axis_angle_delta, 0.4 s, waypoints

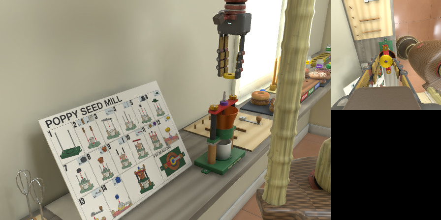R 406 236 313, 0 1 -100, -64 -77 -1, 41. Base. Camera -594 388 564, 93 5 -36, 6 -100 -1

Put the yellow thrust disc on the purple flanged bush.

position: -1.6 1.1 0.4; rotation: 0.40 0.91 -0.11 0.4; gripper: 3.6
base: 0.0 0.0 0.0
